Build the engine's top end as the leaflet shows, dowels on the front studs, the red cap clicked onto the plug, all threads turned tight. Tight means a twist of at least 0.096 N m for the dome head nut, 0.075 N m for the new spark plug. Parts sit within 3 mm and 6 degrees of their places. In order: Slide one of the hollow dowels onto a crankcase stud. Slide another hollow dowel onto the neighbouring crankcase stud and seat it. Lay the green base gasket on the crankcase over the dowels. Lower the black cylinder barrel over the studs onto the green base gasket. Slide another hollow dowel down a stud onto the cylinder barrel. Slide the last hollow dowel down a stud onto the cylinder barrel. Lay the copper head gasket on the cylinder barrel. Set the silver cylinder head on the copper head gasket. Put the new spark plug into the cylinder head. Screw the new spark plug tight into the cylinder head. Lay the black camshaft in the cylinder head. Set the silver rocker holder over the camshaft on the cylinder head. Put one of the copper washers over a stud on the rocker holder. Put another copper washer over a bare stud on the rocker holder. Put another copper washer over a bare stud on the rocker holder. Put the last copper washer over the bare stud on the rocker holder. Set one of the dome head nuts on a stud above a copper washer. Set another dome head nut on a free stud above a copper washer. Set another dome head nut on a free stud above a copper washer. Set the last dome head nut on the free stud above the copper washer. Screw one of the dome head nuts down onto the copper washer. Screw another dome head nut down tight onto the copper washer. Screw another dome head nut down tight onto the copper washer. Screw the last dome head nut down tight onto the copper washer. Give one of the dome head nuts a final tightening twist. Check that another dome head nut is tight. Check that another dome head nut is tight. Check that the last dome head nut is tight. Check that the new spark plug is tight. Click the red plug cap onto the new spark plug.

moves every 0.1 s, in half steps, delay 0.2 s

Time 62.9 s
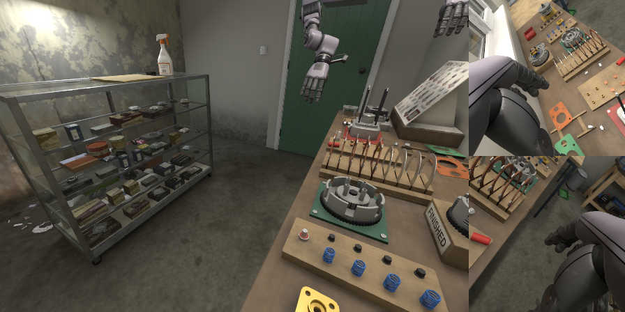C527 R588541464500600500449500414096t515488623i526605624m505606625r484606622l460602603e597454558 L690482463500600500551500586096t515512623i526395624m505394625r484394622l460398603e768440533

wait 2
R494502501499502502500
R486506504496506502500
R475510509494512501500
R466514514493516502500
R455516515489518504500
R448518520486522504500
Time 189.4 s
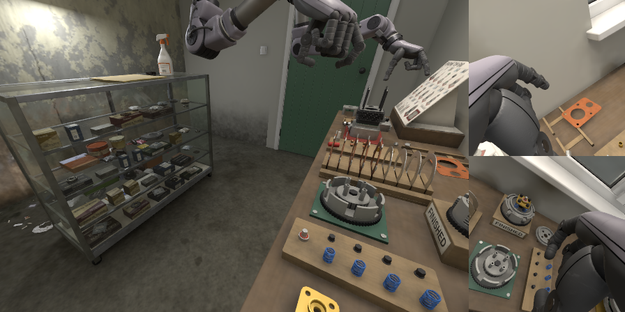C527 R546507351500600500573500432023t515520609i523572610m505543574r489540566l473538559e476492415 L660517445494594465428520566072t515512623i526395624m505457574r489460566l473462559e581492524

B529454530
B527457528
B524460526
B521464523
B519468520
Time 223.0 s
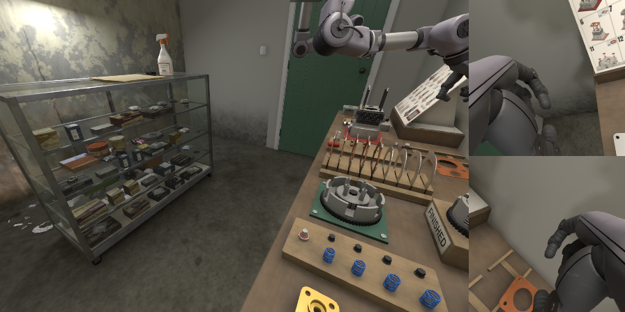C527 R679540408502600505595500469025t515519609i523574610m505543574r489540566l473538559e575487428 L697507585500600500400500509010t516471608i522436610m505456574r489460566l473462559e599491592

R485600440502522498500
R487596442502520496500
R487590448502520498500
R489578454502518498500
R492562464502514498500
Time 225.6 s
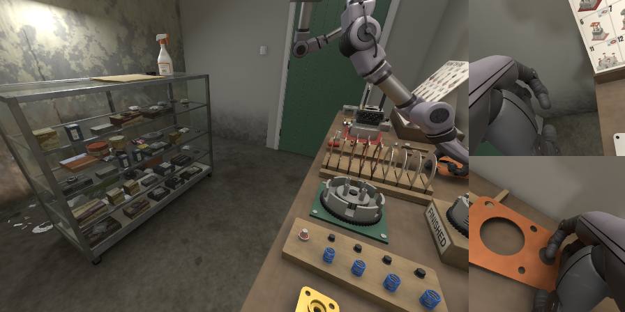C527 R674587386507599508583499445023t515520609i523573610m505543574r489540566l473538559e598489431 L697507585500600500400500509010t516471608i522436610m505456574r489460566l473462559e599491591

Ri499495500
Ri499495500
Rt500501500i499495500
Rt500498500i500499500
Rt501503498i500497498m500500499r500500499l500500499
Rm500500497r500500497l500500498
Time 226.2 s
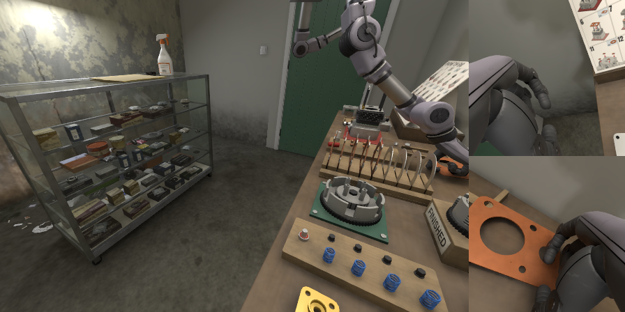C527 R674587386507599508583499445014t515525609i522565610m505543574r489540566l473538559e598489431 L697507585500600500400500509010t516471608i522436610m505456574r489460566l473462559e599491591

Rt501505499i500495498
R500496500m500500497r500500497l500500498
R500494500t500505499i499493498m500500497r500500498l500500498
R500490500t500506498i499492497r500501498l500500498
R500488500t500507497m500500498r500501498l500501498
R500486500t501508497i499491496m500501498r500501498l500501498
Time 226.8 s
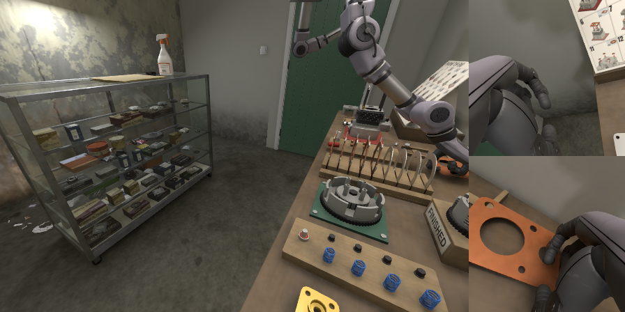C527 R673587386507599508583499444014t515525609i522565610m505543569r489541562l473538556e597489431 L697507585500600500400500509010t516471608i522436610m505456574r489460566l473462559e599491591

R500484500
R502478498t501509497i499490495m500501498r500500498l500500498
R500476498
R500476500
R500482502
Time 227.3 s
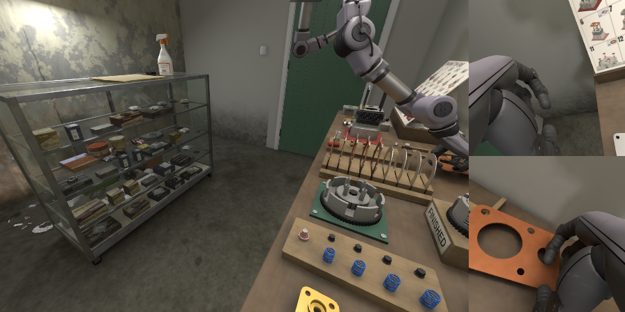C527 R674582386507599508583499444014t515525609i522564610m505544567r488542559l473539553e592489430 L697507585500600500400500509010t516471608i522436610m505456574r489460566l473462559e599491592

R500490500
R500496500
hold
hold
R498496502500496502500
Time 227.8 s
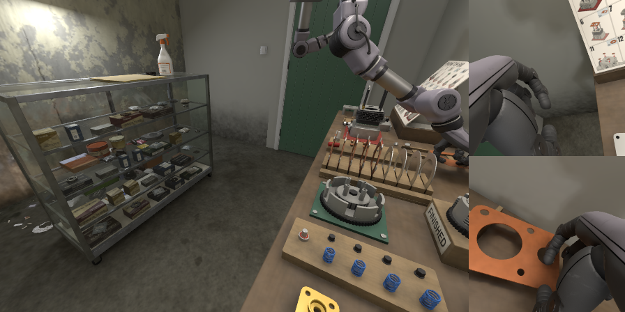C527 R673579386507599508583499444014t514525609i522564610m505544566r488541558l473539553e589489429 L697507585500600500400500509010t516471608i522436610m505456574r489460566l473462559e599491591

R496490504500492504500
R492480506498486508500
R488472510498480512500
R484460514498474516500
R480452518496466520500
